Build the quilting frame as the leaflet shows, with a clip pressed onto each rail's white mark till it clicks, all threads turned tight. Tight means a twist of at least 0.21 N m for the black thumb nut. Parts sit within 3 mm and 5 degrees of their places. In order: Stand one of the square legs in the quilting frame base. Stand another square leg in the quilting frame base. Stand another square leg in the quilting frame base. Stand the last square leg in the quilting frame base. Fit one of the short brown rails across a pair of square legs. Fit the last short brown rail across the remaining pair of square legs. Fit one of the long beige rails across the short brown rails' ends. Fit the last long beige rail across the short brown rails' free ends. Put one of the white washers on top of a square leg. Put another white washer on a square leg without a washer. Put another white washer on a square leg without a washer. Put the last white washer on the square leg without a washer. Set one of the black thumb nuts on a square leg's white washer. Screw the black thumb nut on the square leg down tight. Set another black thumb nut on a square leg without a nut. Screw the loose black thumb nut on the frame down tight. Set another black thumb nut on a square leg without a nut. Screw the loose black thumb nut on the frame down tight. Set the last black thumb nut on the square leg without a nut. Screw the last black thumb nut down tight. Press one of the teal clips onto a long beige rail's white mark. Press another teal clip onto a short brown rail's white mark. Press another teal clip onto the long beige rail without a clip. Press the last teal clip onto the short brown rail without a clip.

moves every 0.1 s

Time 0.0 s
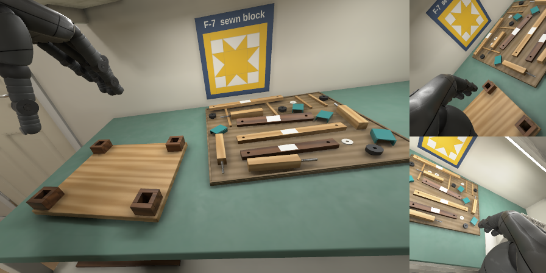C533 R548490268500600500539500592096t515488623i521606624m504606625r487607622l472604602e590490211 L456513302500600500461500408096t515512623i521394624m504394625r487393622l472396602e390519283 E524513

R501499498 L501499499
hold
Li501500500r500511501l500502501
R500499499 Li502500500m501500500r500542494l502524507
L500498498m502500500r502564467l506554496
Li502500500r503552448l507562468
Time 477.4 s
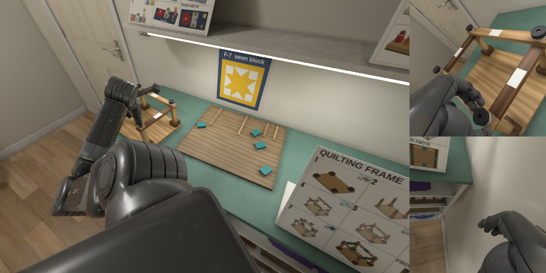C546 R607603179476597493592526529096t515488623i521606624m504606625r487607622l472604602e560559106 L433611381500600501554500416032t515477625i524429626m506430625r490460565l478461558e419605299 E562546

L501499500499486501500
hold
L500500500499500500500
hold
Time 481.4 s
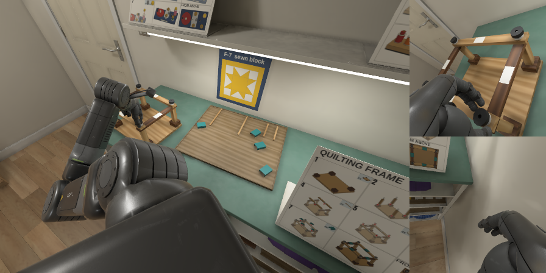C546 R607603179476597493592525529096t515488623i521606624m504606625r487607622l472604602e560559106 L433611381500600500534500406032t516477625i523429626m506429626r490460564l478460558e416603295 E562546

L501499501500458501500r500500502
L501499501500477501500r500500502l501501501
hold
hold
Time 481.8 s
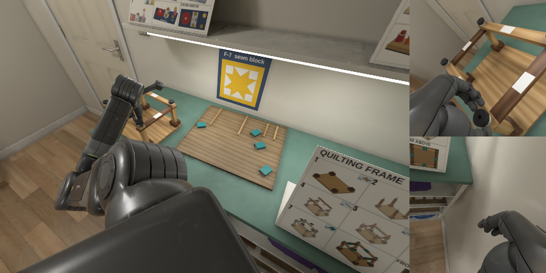C546 R607603178476597492592526529096t515488623i521606624m504606625r487607622l472604602e560559106 L433610381500600501560501420032t516477625i523429626m506429626r490460566l479461559e419604301 E562546

hold
L501500500499501500500t499495500i500504500m500503500
L501500500499502500500t499493500i500506500m500506500
L501500500500504500500t500493500i500506500
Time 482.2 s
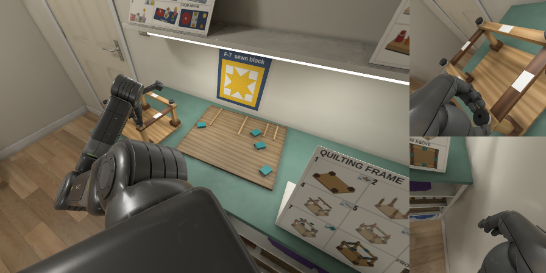C546 R607602179476597493592525529096t515488623i521606624m504606625r487607622l472604602e560559106 L433611381500600500559500419026t515473625i523433626m506432626r490460566l479461559e419604301 E562546

L501499500500508500500i500506500m500506500
L501500499500524500500t500497499i500502499m500502499
L501500499500542500500t500491497i500504498m500504498r500500499
L500500499500552500500t500484495i499506498m500506497r500500497l500500497
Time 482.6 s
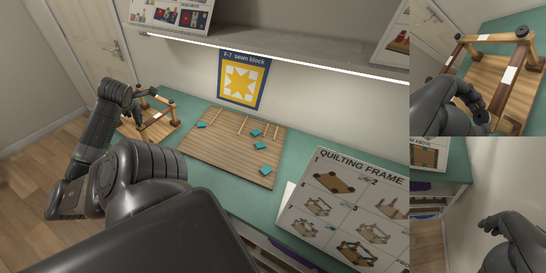C546 R607602179476597493592526529096t515488623i521606624m504606625r487607622l472604602e560559106 L433611380499600500521500402022t516471625i524435625m506434625r490460565l479461559e416603295 E562546

L500499499500555500500t500482495i499509498m500508497
L500499500500554499500t500483495r500500497l501500497
L499499501500554499500m499509497r500500497l501499498e492488506
L499499501501555499500i498509497l501499498e500495521
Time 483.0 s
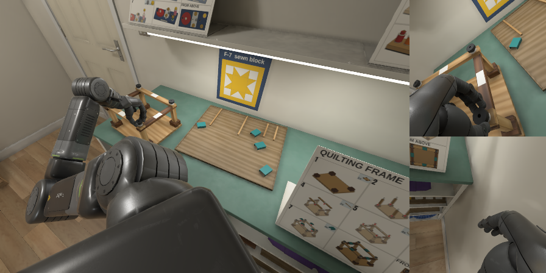C546 R607602179476597493592526529096t515488623i521606624m504606625r487607622l472604602e560559106 L432611380499600500449499414020t516470625i524435626m506434625r490460561l479460555e412598293 E562546

L500499501501555499500r500500497l500500498
L501499502500554500500r500500497l500500498
L500499502500555500500
L501499502500554500500t499484495r500499498l500499498
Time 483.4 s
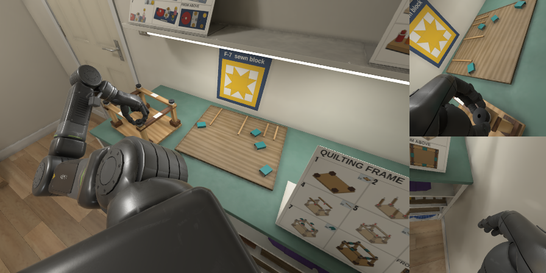C546 R607602179476597493592525529096t515488623i521606624m504606625r487607622l472604602e560559106 L432611380500600501404500473020t516470625i524435625m506435625r491460558l479460553e411591305 E562546

L501499502500551500500e500471536
L501499501500534500500
Lt498484495r499499499l500499499
hold
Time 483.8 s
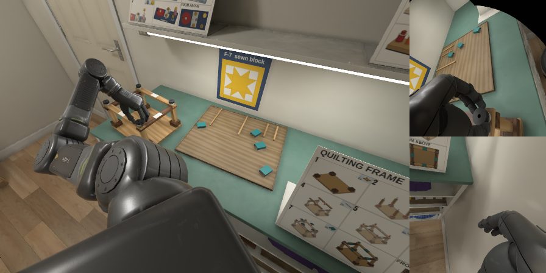C546 R607602179476597492592526529096t515488623i521606624m504606625r487607622l472604602e560559106 L432611380501600501401501511020t516470625i524435625m506435625r490459557l478459552e411584315 E562546

L501498501
Lr500499499
Lt499492498i499504499m500504499
L502499501500499500500t501500500i500501500m500501500r500501500
L502499501500487498500t500501500i500499500m500499500r500501501
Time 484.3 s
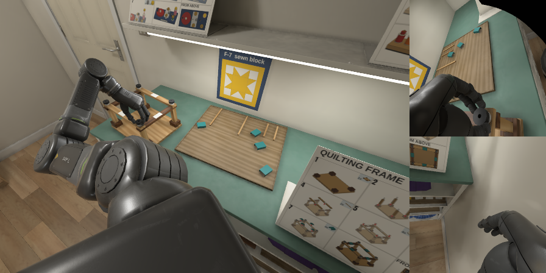C546 R607602179476597493592525529096t515488623i521606624m504606625r487607622l472604602e560559106 L432611381501600501400501510022t517472625i524435626m506434626r490459557l478458551e412584315 E562546

L501499500500465496500t500501500i500499500m500498500
L500499499501449495500t499501500i500498500m500497500
L501499498501443496500t500502500i500497500m500497500
L502499498501442498500t499505500i500495500m500497500r500500503l501502502
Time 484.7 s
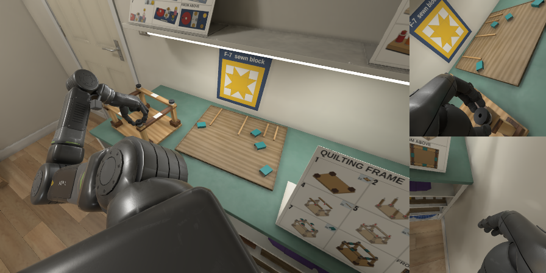C546 R607602179476597492592525529096t515488623i521606624m504606625r487607622l472604602e560559106 L432611381505600503417506444027t516474625i524432626m506431626r490459557l478458551e411594301 E562546

L503499499501442499500t499504500i500496500r500501504l500501503
L503500500501442500500i500499500l500502506e510521468
L503500500501442500500r500500505
L502499501500442500500l500500503
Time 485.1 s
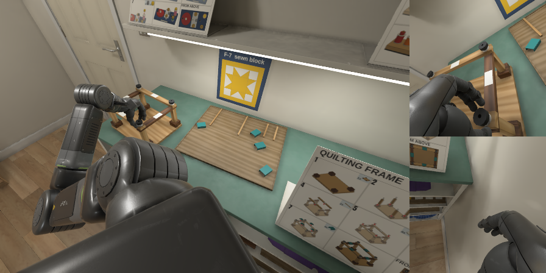C546 R607603179476597493592526529096t515488623i521606624m504606625r487607622l472604602e560559106 L433611381501600507483507402032t515477625i524430626m506430626r490460563l478461557e415602289 E562546

L502500501500442500500r500499503l500500502e514516510
L502499502500442500500r500500502
L502500502500442500500r500500502
L501499501500454500500m501500500l501500501
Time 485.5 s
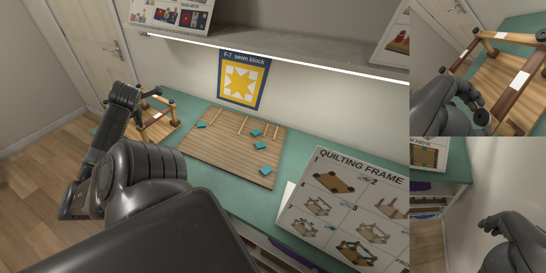C546 R607603179476597493592526529096t515488623i521606624m504606625r487607622l472604602e560559106 L433611381496600507558508419032t515477625i524430626m506430626r490460566l478461559e421608297 E562546

L501499501499474501500
hold
L500500500
hold
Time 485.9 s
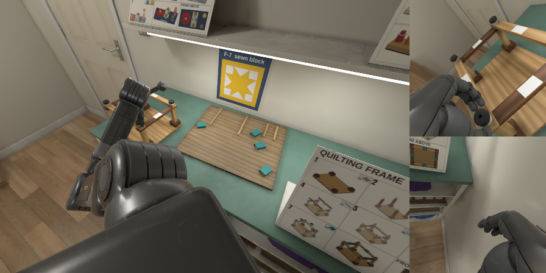C546 R607603178476597493592525529096t515488623i521606624m504606625r487607622l472604602e560559106 L433611381495600505569507428032t515477625i524430626m507430626r490460566l479460559e423608302 E562546

hold
hold
hold
L502500501
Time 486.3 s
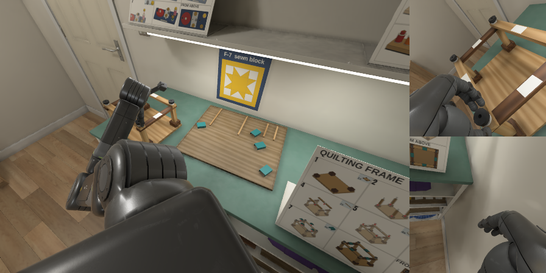C546 R607603179476597493592526529096t515488623i521606624m504606625r487607622l472604602e560559106 L433611381495600505568507427032t515477625i524430626m507430626r490460566l479460559e423608302 E562546

hold
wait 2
L501500500t500493500i500506500m500506500
L501500500500501500500
L501500500500503500500t500493500i500506500m500506500
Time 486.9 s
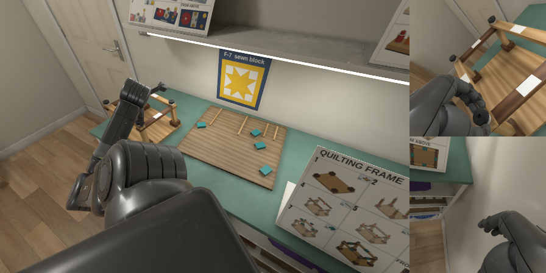C546 R607603179476597493592526529096t515488623i521606624m504606625r487607622l472604602e560559106 L433611381495600505568507427023t515472625i524435626m507434626r490460566l479460559e423608302 E562546

L501499500500509500500i500506499m500501499
L500500500500527500500t500495498i499503499m500503498
L500500499500545500500t500489497i499505499m499506498r500500498l500500499e485494464
L499499499500556500500t501483495i499506498m499509497r500500497l500500497
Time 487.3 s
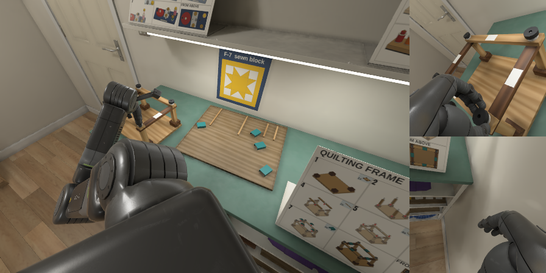C546 R607603178476597492592526529096t515488623i521606624m504606625r487607622l472604602e560559106 L433611380497600506539507408021t515472625i524436626m506435625r490460566l479460559e419607294 E562546

L499499499500558500500t501483495i499508498
L499499500500558499500i499509497m500509497r500500497
L499499501501558499500t500484495r500500497l501499498e487481502
L499499502501558499500l501499498e492485519
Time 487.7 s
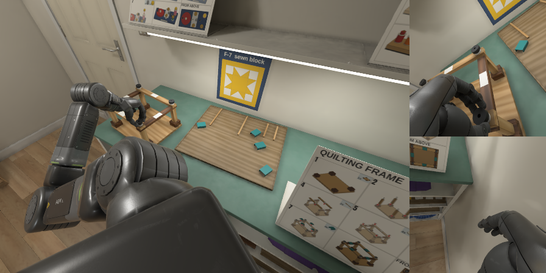C546 R607603179476597493592526529096t515488623i521606624m504606625r487607622l472604602e560559106 L432611380503600506452506412019t516470624i524436625m506435626r490460562l479460556e413600289 E562546

L499499502501559499500r500500497l501499498e499490535
L500499502500559499500l500500498
L500499502500559500500r500499497l500500498
L500499502500559500500
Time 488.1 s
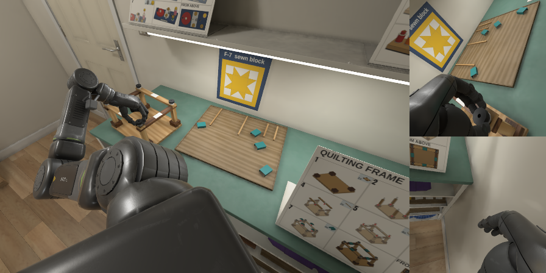C546 R607602179476597493592526529096t515488623i521606624m504606625r487607622l472604602e560559106 L432611381507600503404507474019t516470624i525436625m506435626r490459559l479459553e412593304 E562546

L501498502500555500500r500499498l500499498
L501498502499537500500e503476533
Lr499499498
L501498500500503500500
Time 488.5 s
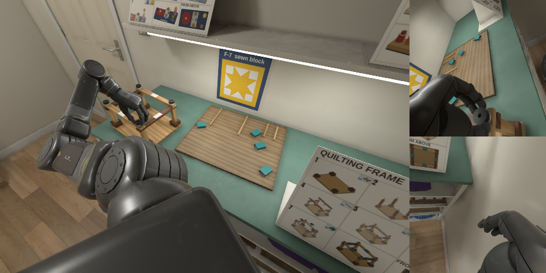C546 R607602178476597492592526529096t515488623i521606624m504606625r487607622l472604602e560559105 L432611381507600499402507516019t516470624i525436625m506435626r490458557l478459551e412584316 E562546

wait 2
Lt498489497i498507498m500506498r500499499l500500499
Lt498492498i499505499m500505498
Lt499497499i500502499m500502499r500499500l500499500
L502499501500495501500t501500500i501500500m500499500r500501501l500500501
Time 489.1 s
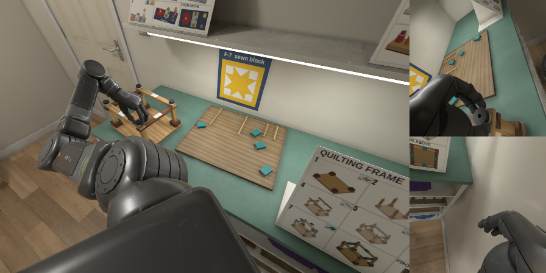C546 R607603179476597492592525529096t515488623i521606624m504606625r487607622l472604602e560559106 L432611381508600499402508517020t516471625i524436626m506435626r490458555l478458551e412584317 E562546

L503499500500476504500t500501500i500499500m500499500
L503499500499456506500t500501500i500498500m500498500
L502499499499444505500t499502500i499497500m500497500
L502499499499442503500t500504500i500495500m500495500r500500501l501500501e504530461
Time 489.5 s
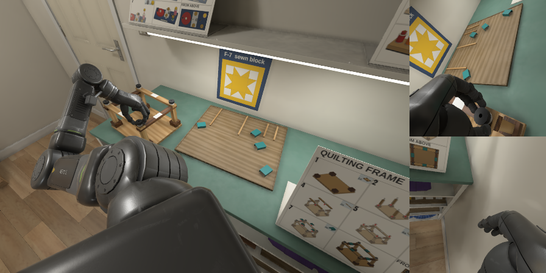C546 R607602178476597492592525529096t515488623i521606624m504606625r487607622l472604602e560559106 L432611381501600500406501467025t516474625i525433625m506433626r490459557l478458552e411590305 E562546

L502499499500442501500t500504500i499496500r500500503l500500503e510532466
L503499500500443500500r500501503l501502505
L502499500500442500500t499501500r500501507l500501503
L502499500500443500500l501502504e510516487
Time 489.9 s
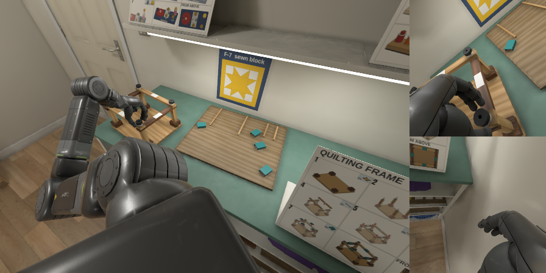C546 R607603179476597492592526529096t515488623i521606624m504606625r487607622l472604602e560559106 L433611381500600500450500413033t516477625i524429626m506429626r490459560l478460555e414600294 E562546

L501500500500444500500
L501499501500446500500r500500502l501501503
L501500501500445500500m500501500e506503518
L501500501500445500500r500500501
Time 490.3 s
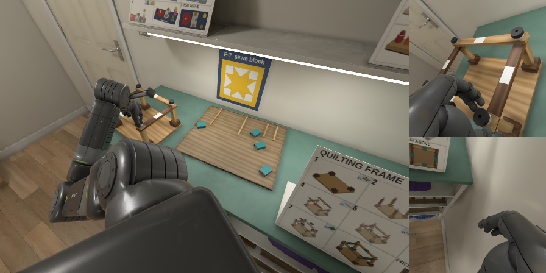C546 R607603179476597493592525529096t515488623i521606624m504606625r487607622l472604602e560559106 L433611381500600500525500403033t515477625i524429626m506429626r490460565l479461559e418605296 E562546

L501500501500460501500
L501499501499481501500
hold
hold
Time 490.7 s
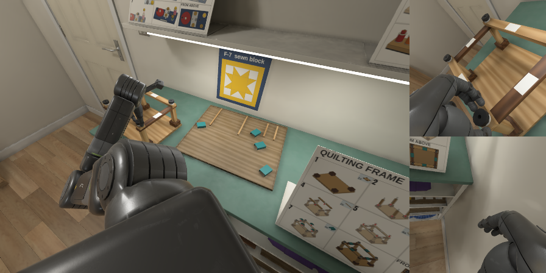C546 R607602178476597492592526529096t515488623i521606624m504606625r487607622l472604602e560559106 L433611381500600501565501424032t515477625i524429626m506430626r490460566l479461559e420605302 E562546

hold
hold
Lt500497500i500502500m500503500
L502500500500502500500t500493500i500506500m500506500
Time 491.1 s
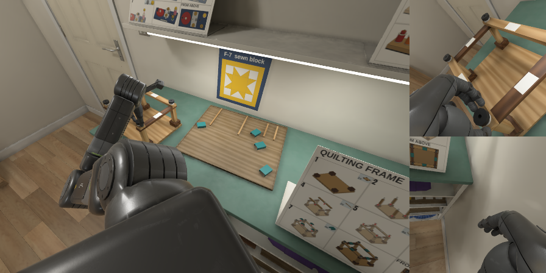C546 R607602179476597493592525529096t515488623i521606624m504606625r487607622l472604602e560559106 L433611381500600500565500424032t515477625i524430625m506430626r490460566l479461559e420605303 E562546

L501500500500504500500
L501499500500508500500t500494500i500506500m500506500
L501499500500524500500t500499499i500506500m500501499
L501500500500542500500t500495499i500502500m500503499
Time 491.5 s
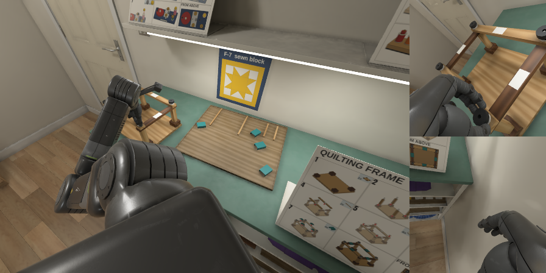C546 R607602178476597492592526529096t515488623i521606624m504606625r487607622l472604602e560559106 L433611381499600500545500411022t516473625i524436626m506435626r490460566l479461559e419605299 E562546

L500500499500552500500t500489497i499503498m500506497r500500499l500500499
L500499499500554500500t500483496i498506498m500508497r500500497l500500497
L500499500500554500500t500483494i498508497m500509496l501500497
L500499501500554499500t500484495r500500497
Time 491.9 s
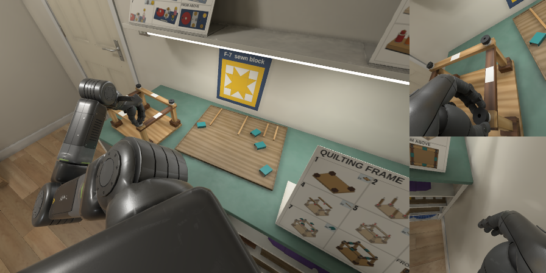C546 R607602179476597493592525529096t515488623i521606624m504606625r487607622l472604602e560559106 L432611380499600500473499404020t516470624i524435625m506435625r490460563l479461557e414600292 E562546

L500499502500555499500r500500497l501499498e492485513
L500499501500554499500m500509497l501499498e501492526
L500499501501554499500t499484495r500500497l500500498
L501499501500555499500r500500497l500500498
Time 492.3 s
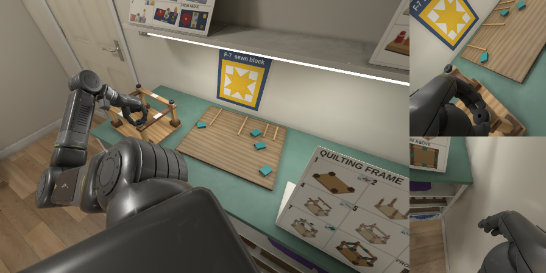C546 R607603179476597493592526529096t515488623i521606624m504606625r487607622l472604602e560559106 L432611381500600500419500441019t516470624i524435625m506436625r490460561l479460554e413596300 E562546

L501499501500555500500
L501498502500551500500r500499497l500499498
L501498502500533500500e499480524
hold
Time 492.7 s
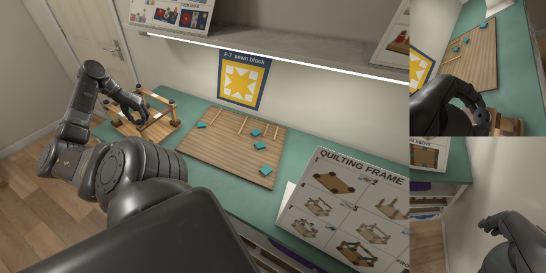C546 R607603179476597492592526529096t515488623i521606624m504606625r487607622l472604602e560559106 L432611381501600501400501502019t517470624i524435625m506436626r490459557l479460552e412586313 E562546

hold
Lt497485496r499499499l500499499
hold
Lt498492498i500504499m500504498r500499500
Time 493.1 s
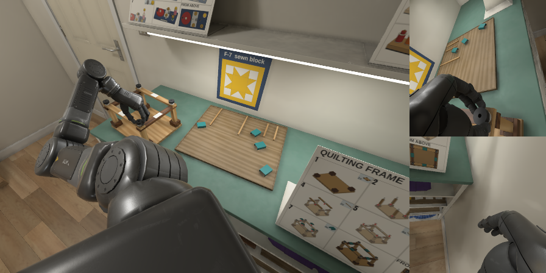C546 R607602179476597493592525529096t515488623i521606624m504606625r487607622l472604602e560559106 L432611381501600500400501504020t516470625i524435625m506436626r490458556l478459551e412585314 E562546

L502499500t501500500i500499500m500500501r501501501l500501501
L502499500500488501500t500501500m500499500
L502499500500468501500t500501500i499498500m500498500
L502499500500452500500t500501499i500498500m500498499
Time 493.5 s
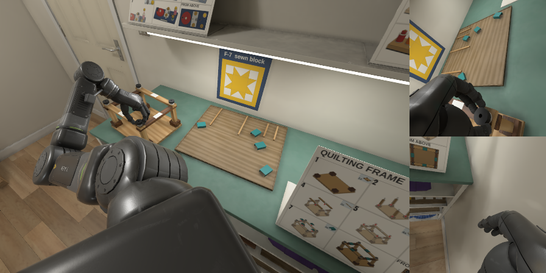C546 R607602178476597492592526529096t515488623i521606624m504606625r487607622l472604602e560559105 L432611381499600500403500477024t517473625i524433625m506434626r491460557l478460552e411588310 E562546

L502499499500447499500t500502500i500497500m500497500
L502499499500446500500t500504500i500496500m500496500r500501502l501500502
L502499500500447500500t499504500i500498500r499499505l500500503
L502499500500447500500t499502500r499500505l500501503
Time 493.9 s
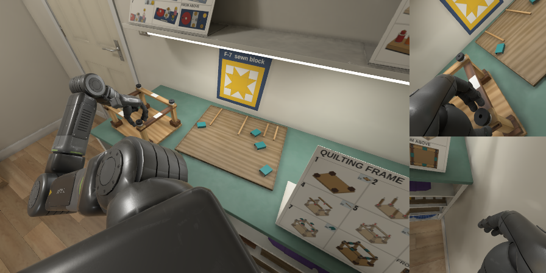C546 R607602179476597493592525529096t515488623i521606624m504606625r487607622l472604602e560559106 L433611381499600500438500422031t516476625i524430625m506430626r491460559l478460554e412596296 E562546

L501500500500447500500t499501500r500501504l501502503e508516483
L501500500500446500500r500501503l501502503
L501499501501446500500t499500500
L502499501500446500500r500500502l500500502
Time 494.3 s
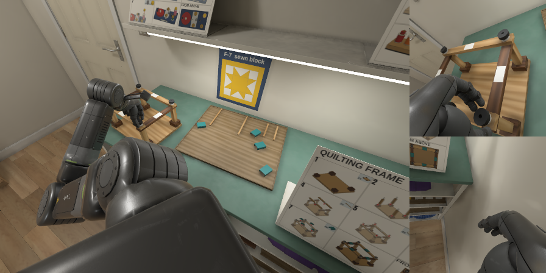C546 R607602179476597493592525529096t515488623i521606624m504606625r487607622l472604602e560559106 L432611381500600501517501401032t515477625i524430625m506430626r490460564l479462557e415602293 E562546

L502500501500446500500
L501499501500457501500r500499501
L501499501499477501500r500499501l500499501
hold
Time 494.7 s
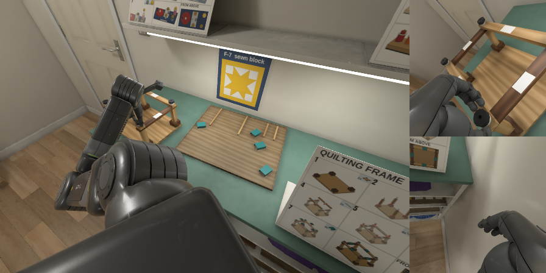C546 R607602178476597492592526529096t515488623i521606624m504606625r487607622l472604602e560559106 L433610381500600501561501420032t515477625i524430625m506430626r490460566l479461559e418604301 E562546

L500500500499499500500
hold
hold
L502500500500501500500t500496500i500503500m500504500
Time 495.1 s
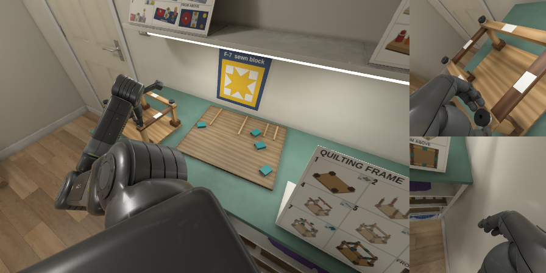C546 R607602179476597493592525529096t515488623i521606624m504606625r487607622l472604602e560559106 L433611381500600500561500421032t515477625i524430625m506430626r490460566l479461559e419604301 E562546

L502500500500502500500t500494500i500505500m500506500
L502500500499504500500t500494500i500505500
L501500500499508500500t500495500i500505500m500506500
L501500500500524500500t500500499i500505500m500501500
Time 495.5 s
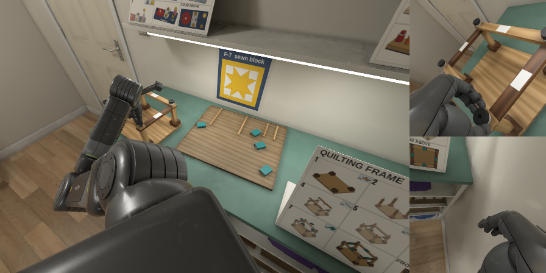C546 R607602179476597493592526529096t515488623i521606624m504606625r487607622l472604602e560559106 L433611381500600500554500416022t515472625i524435626m506435626r490460566l479461559e418604300 E562546

L501500500500542500500t500496499i500502500m500503499
L500500499500552500500t500489497i499504498m500505497r500500498l500500499
L500500499500554500500t501483495i499506497m500508496r500500497l501500497
L500500500501554500500i499507497
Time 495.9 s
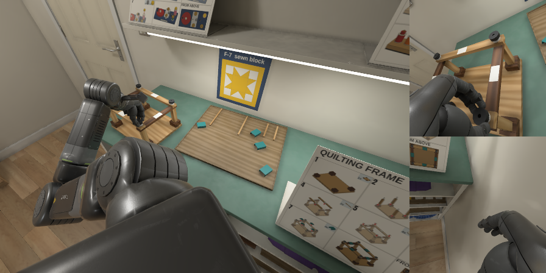C546 R607602179476597493592525529096t515488623i521606624m504606625r487607622l472604602e560559106 L433611380499600499496499400020t516471624i524435625m506435625r490460564l479461558e414601292 E562546

L500499501501555499500r500500497e492487505
L500499501500554499500t500486496r500500497l501500498e500495520
L501499502500554499500i498508498l500500498
L501499502500555500500t499486496r500500497l500500498
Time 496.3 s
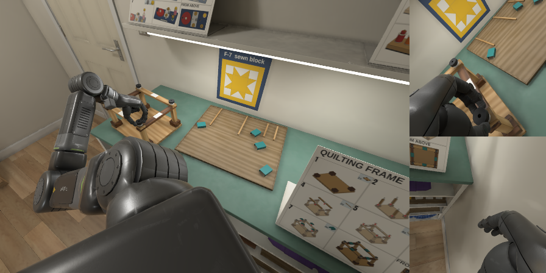C546 R607602179476597493592526529096t515488623i521606624m504606625r487607622l472604602e560559106 L432611381500600500421500438020t516470624i524436625m506436625r491460561l479461555e412597298 E562546

L500499501501554500500l500500498
L501499501500554500500r500500497l500499498
L501499501500551500500e500471537
L501499501500534500500
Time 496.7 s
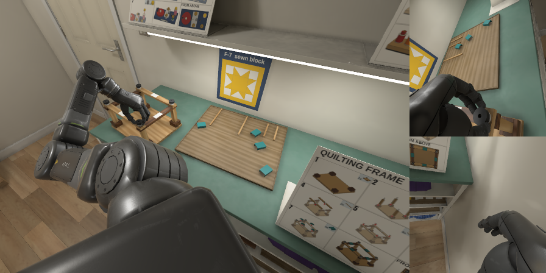C546 R607603179476597492592525529096t515488623i521606624m504606625r487607622l472604602e560559106 L432611381501600500400501505020t516470624i523435625m506436625r491460558l479460553e412587312 E562546

Lr499499499l500499499
hold
hold
Lt498490498i500505499m500505499r500499499l500499499
